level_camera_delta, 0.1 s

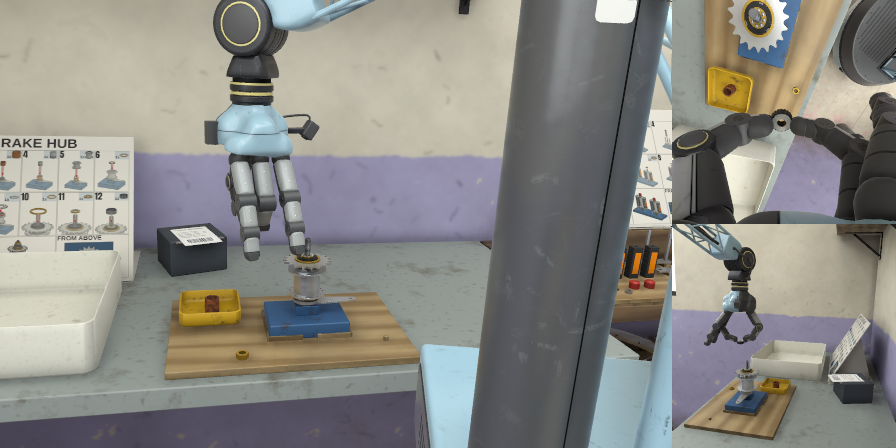R -113 248 846, 0 100 0, 43 0 -90, 18, tips 0 -24 158, 30 106 171, 0 17 161, -30 99 175. Camera 453, 1 27 96, 100 -4 0

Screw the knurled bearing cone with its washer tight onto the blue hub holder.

R540495539500483500485t500508496i500493504m500487494r500498501
